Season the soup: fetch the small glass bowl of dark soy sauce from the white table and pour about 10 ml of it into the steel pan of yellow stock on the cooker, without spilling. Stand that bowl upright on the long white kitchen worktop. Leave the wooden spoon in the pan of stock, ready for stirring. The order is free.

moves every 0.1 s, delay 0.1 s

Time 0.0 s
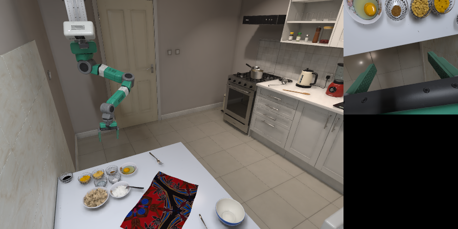C526 R387692536495598481413486453110e412608627

hold
R498501498499501500500
R494503495499502500500
R487507489497504500500
R479511482495507500500
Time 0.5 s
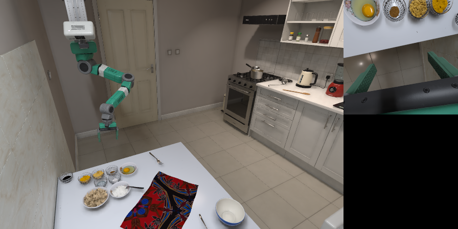C526 R385693535494598480412486455110e411609626

R471515475493509500500
R465518469491511500500
R460521465489513500500
R459521465489513499500
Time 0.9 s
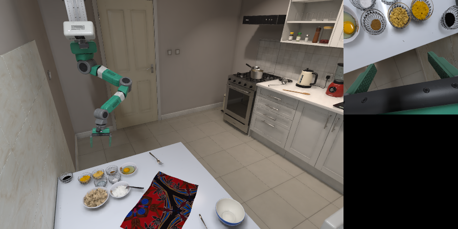C526 R370701522490595469406481472110e406617616

R458521464488513499500
R458520464488513498471
R460520465488512498500
R460520464488512498460
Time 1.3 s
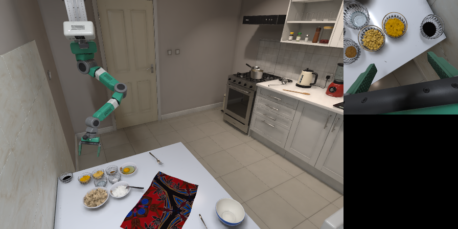C526 R355709509486590459402480491097e399624608

R463518468489511498460
R468516472490509497465
R477511480492506498500
R485507487495504499500
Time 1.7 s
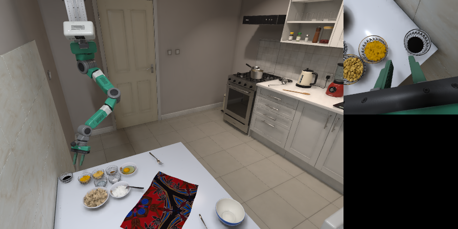C526 R340716496482584449402483508034e388630597

R493503493497502499500
R497501497
R500500500499500500500
hold
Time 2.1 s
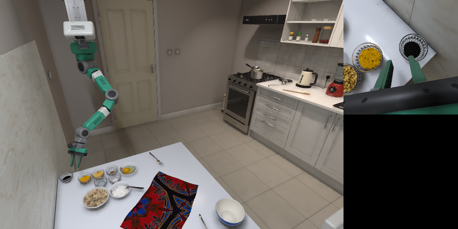C526 R337718494481582446402485511034e384632595

hold
R500501498
R499503494
R497508489
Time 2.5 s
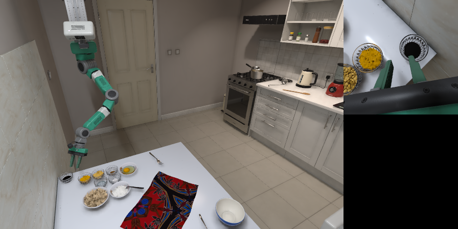C526 R337718493481582446402484511034e384632594

R494515486500500500496
R494520486
R496522488
R497520490500500500500
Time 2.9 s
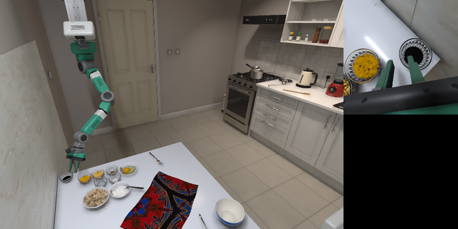C526 R335725488481582446402484512030e378633589

R496517490
R497513491
R498510493
R499506496
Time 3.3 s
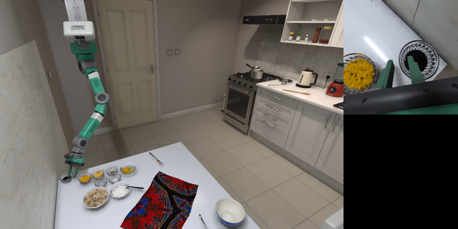C526 R334731484480582446402484512030e370635584

R499503498
hold
hold
R500500500500500500470
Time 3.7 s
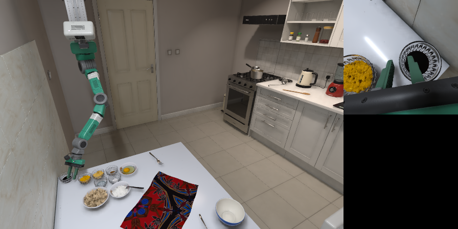C526 R333733483480582446402484512030e367635582

hold
hold
hold
hold
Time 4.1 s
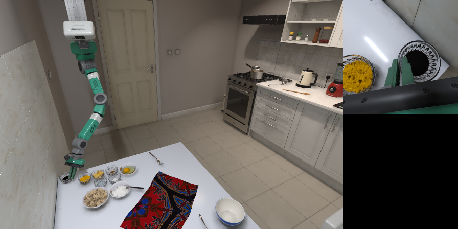C526 R333733483480582446402484512007e367635582

R500497501
R500492502
R500481502
R500470503
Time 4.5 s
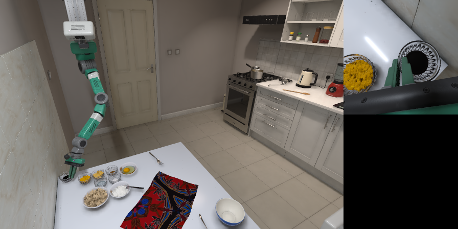C526 R333730484481582446402484511007e369635583

R504459507
R510453511500498501500
R522453515500495501500
R533459519500492501500
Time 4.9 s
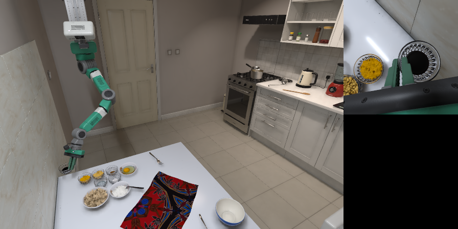C526 R338711488482582445402484508007e384628591

R542467523500491500500
R545470524500490500500
R546472523501489500500
R547472523501489500500
